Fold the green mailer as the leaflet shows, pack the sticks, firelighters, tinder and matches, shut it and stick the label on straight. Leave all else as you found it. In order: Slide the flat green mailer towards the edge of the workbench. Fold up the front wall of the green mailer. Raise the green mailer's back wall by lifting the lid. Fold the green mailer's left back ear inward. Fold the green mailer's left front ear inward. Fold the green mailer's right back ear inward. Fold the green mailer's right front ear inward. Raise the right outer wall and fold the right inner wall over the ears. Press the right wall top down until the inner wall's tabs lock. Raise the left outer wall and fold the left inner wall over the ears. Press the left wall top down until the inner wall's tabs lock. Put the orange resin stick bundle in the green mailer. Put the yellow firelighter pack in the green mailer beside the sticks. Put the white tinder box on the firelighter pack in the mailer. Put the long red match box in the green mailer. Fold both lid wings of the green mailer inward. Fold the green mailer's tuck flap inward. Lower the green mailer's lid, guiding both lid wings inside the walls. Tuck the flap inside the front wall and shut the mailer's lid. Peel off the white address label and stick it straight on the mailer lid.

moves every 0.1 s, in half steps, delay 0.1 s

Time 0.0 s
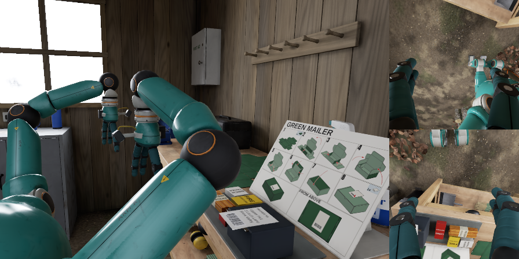C509 R470551403500600501447499585126t500425646i512574647m488574647e505522344 L420549486499600499553500415126t500575645i512426647m488426647e356520460

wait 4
Re502496499 Le498496501
hold
R500502500e503494497 L500502500e497494503
Re503494497 Le495492504
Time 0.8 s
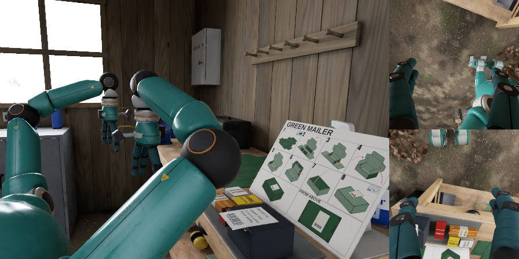C509 R470551403500600501447499585126t500425646i512574647m488574647e505521343 L419549486499600499553500415126t500575645i512426647m488426647e356519460

hold
Re503492497 Le495490504
hold
Re503488497 Le495488504
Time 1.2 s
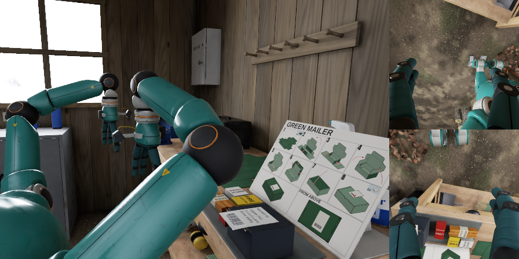C509 R470551403500600501447499585126t500425646i512574647m488574647e505520343 L420549486499600499553500415126t500575645i512426647m488426647e355518461

Re503488497 Le493486504
R500500500e503486497 Le493484504
Re505490496 Le495488504
Re503488497 Le495486504
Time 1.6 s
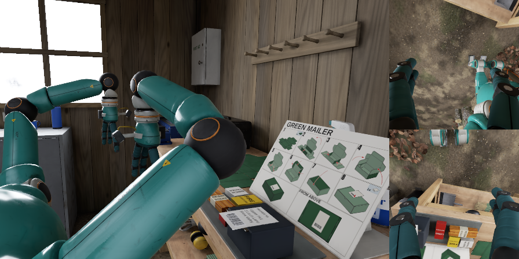C509 R470551403500600501447499585126t500425646i512574647m488574647e506517342 L419549486499600499553500415126t500575645i512426647m488426647e353514461

Re503486497 Le493484504
Re503484497 Le494484506
Re503484497 Le494484506
Re505486496 L501502502e496482506
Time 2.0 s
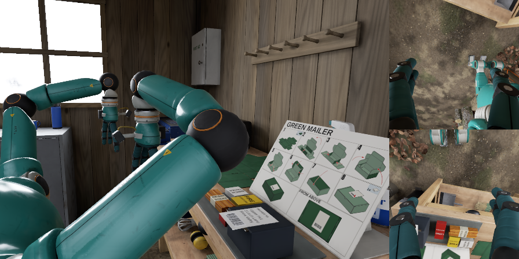C509 R470551403500600501447499585126t500425646i512574647m488574647e507513341 L419549486499600499553500415126t500575645i512426647m488426647e351510463

Re505484496 Le496482506
Re503484497 Le494482506
Re503484497 Le494482506
Re503482497 Le495480504
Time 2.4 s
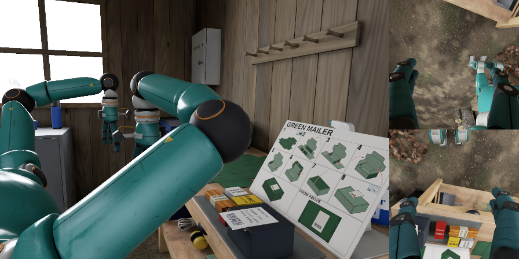C509 R470551403500600501447499585126t500425646i512574647m488574647e508510341 L419549486499600499553500415126t500575645i512426647m488426647e350506464

Re503482497 Le495480504
Re503480497 L502500499e496480506
Re503480497 Le496478508
Re503480497 Le496478506
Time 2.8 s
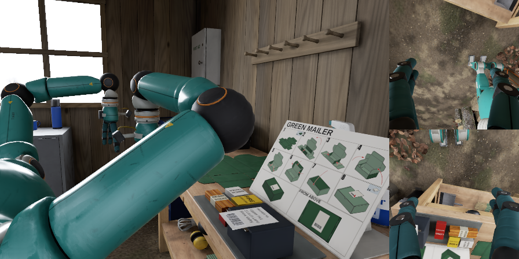C509 R470551403500600501447499585126t500425646i512574647m488574647e508507340 L420549486499600499553500415126t500575645i512426647m488426647e349503465

R499502498e503480497 Le496478506
Re501480497 Le496480508
Re501480497 Le496478508
Re501480497 Le496478508
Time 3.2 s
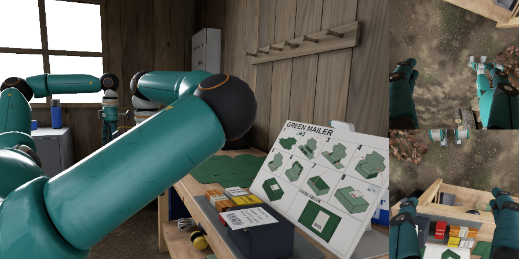C509 R470551403500600501447499585126t500425646i512574647m488574647e509502340 L420549486499600499553500415126t500575645i512426647m488426647e348498466

Re499478496 Le498480507
Re499480496 Le498482507
Re499480496 Le499482509
Re497478497 Le497482511
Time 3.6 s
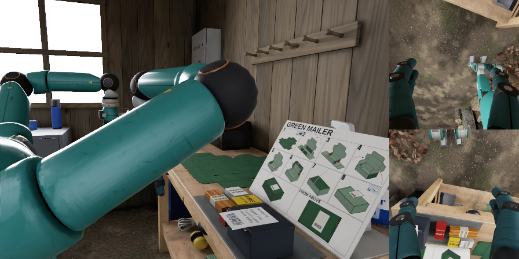C509 R470552403500600501447499585126t500425646i512574647m488574647e508498339 L419549486499600499553500415126t500575645i512426647m488426647e347494468

Re497478497 Le497484511
Re497480497 Le499486511
Re495480497 Le499490511
Re494480496 L502500499e499492511
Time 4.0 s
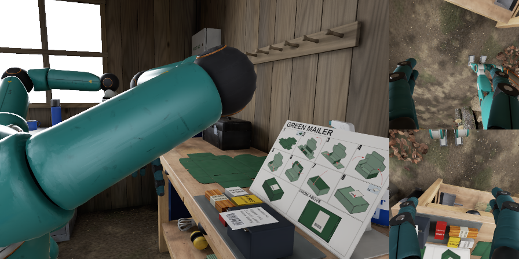C509 R470552403500600501447499585126t500425646i512574647m488574647e508493338 L419549486499600499553500415126t500575645i512426647m488426647e347490470

Re494482496 L502500499e499490511
Re494482496 Le500486506
Re492482496 Le500478500
Re492484496 L500500500e504472494
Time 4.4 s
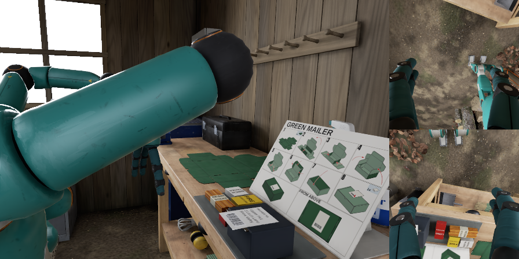C509 R470552403500600501447499585126t500425646i512574647m488574647e506488338 L419549486499600499553500415126t500575645i512426647m488426647e346488472

R500498500e492482496 Le505464490
Re492486496 Le506462487
Re492486496 Le508462487
R500498500e492490496 L500498500e509468489
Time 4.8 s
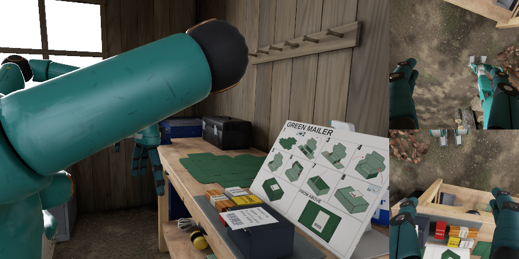C509 R470552403500600501447499585126t500425646i512574647m488574647e504484337 L419549486499600499553500415126t500575645i512426647m488426647e348478469

Re492490496 Le507474489
Le506478492
Le506482494
hold
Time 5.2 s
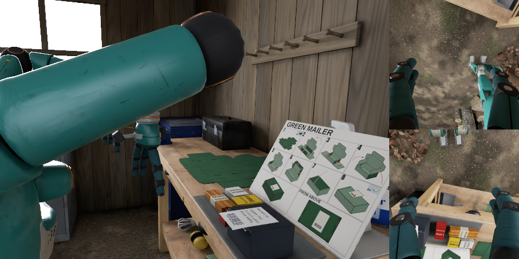C509 R470551403500600501447499585126t500425646i512574647m488574647e502482336 L420549486499600499553499415126t500575645i512426647m488426647e350472467

L500498500e504488494
R500498500 Le503490495
R500494500
hold
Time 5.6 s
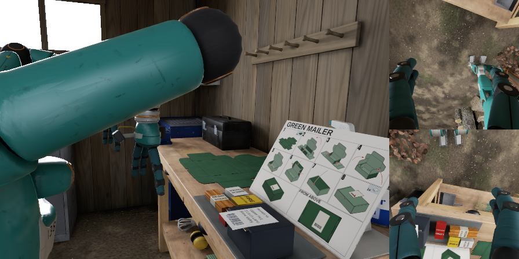C509 R470551403500600501447499585126t500425646i512574647m488574647e502482336 L420549486500600499553499415126t500575645i512426647m488426647e350471466

hold
hold
L489480493499506490500
L483464487496512482500e423578529
L494458496498504494500e477516506
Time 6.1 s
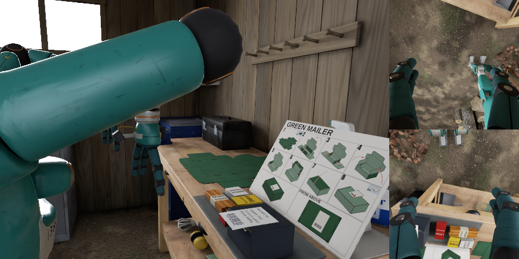C509 R471551403500600501447499585126t500425646i512574647m488574647e502482336 L418546485504600498550496414126t500575645i512426647m488426647e342479469

L509458510502492514500e547432470
L517470507503492516500e554430467
L511490501
L501496502
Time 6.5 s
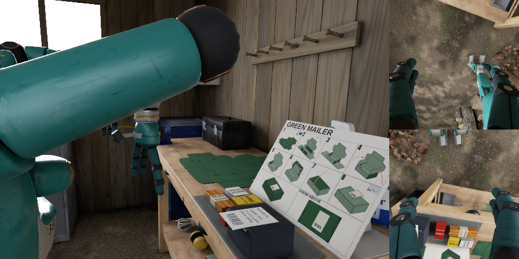C509 R470551403500600501447499585126t500425646i512574647m488574647e502482336 L420539486499600499552499415126t500575645i512426647m488426647e349469465

hold
hold
hold
hold
